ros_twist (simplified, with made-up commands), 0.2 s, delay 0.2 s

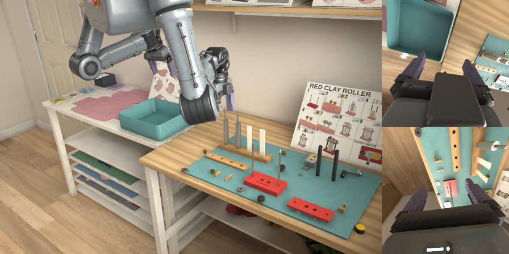R 300 -60 269, 3 -7 -100, 92 38 0, 94. L 255 381 331, 24 11 -96, 49 -87 2, 94. Base. Camera -309 -1088 783, 38 82 -43, 89 -45 -7

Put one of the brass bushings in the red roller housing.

right_twist: {linear: {x: 0.000, y: 0.000, z: 0.000}, angular: {x: 0.00, y: 0.00, z: 0.00}}
right_gripper: {position: 0.094}
left_twist: {linear: {x: 0.000, y: 0.000, z: 0.000}, angular: {x: 0.00, y: 0.00, z: 0.00}}
left_gripper: {position: 0.094}
cmd_vel: {linear: {x: 0.030, y: -0.086}, angular: {z: 0.47}}
